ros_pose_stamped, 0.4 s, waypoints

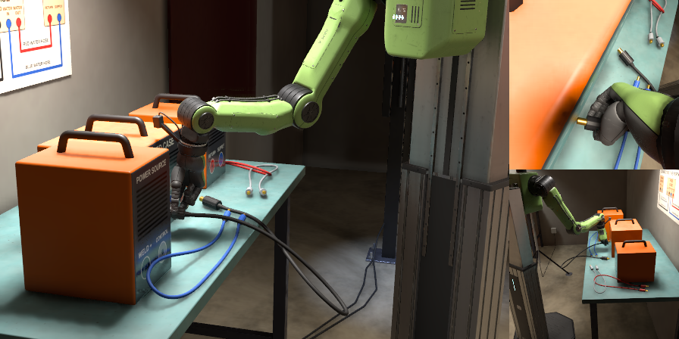R 560 -278 64, 58 15 -80, -68 -47 -57, 17, tips 0 32 121, 24 62 125, 8 66 126, -10 43 55. Base. Camera 1432 1017 588, -63 -73 -27, -76 65 1
pose: {position: {x: 0.5604, y: -0.2777, z: 0.0642}, orientation: {x: -0.826, y: 0.469, z: -0.226, w: 0.217}}
gripper: {position: 0.0171}
thumb: {thumb_x: 0.0005, thumb_y: 0.0318, thumb_z: 0.1214}
index: {index_x: 0.0240, index_y: 0.0620, index_z: 0.1251}
middle: {middle_x: 0.0082, middle_y: 0.0657, middle_z: 0.1257}
ring: {ring_x: -0.0101, ring_y: 0.0429, ring_z: 0.0553}
base: {forward: 0.0000, left: 0.0000, turn_left: 0.000}

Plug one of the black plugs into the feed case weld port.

pose: {position: {x: 0.5648, y: -0.2826, z: 0.0682}, orientation: {x: -0.824, y: 0.471, z: -0.230, w: 0.215}}
gripper: {position: 0.0018}
thumb: {thumb_x: 0.0196, thumb_y: 0.0655, thumb_z: 0.1067}
index: {index_x: 0.0208, index_y: 0.0444, index_z: 0.1182}
middle: {middle_x: 0.0053, middle_y: 0.0451, middle_z: 0.1152}
base: {forward: 0.0002, left: 0.0000, turn_left: 0.000}
